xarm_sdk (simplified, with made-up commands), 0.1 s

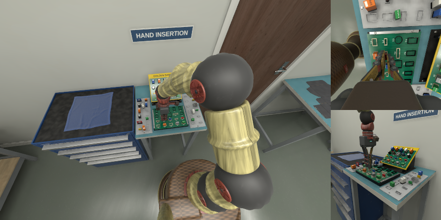R 477 165 65, 0 0 -100, 100 6 0, 5. Camera 47 188 821, 55 -4 -83, -8 -100 0
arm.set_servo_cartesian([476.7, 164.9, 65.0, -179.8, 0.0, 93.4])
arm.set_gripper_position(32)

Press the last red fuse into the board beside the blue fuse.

arm.set_servo_cartesian([477.1, 164.9, 64.9, -179.8, 0.0, 93.4])
arm.set_gripper_position(0)
